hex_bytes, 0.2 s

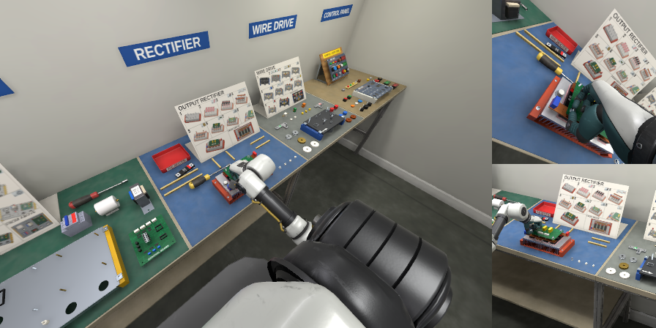R -37 618 454, -4 100 7, -63 -8 77, 1, tips 19 34 106, 19 57 108, 7 44 69, -10 40 62, -21 40 56. Base. Head -39 48. Camera 698, 0 74 67, 100 0 0

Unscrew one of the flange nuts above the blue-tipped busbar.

81680C7FE7FE86E3F1FFF800800800800800800800800800800800800800800800800800800800800
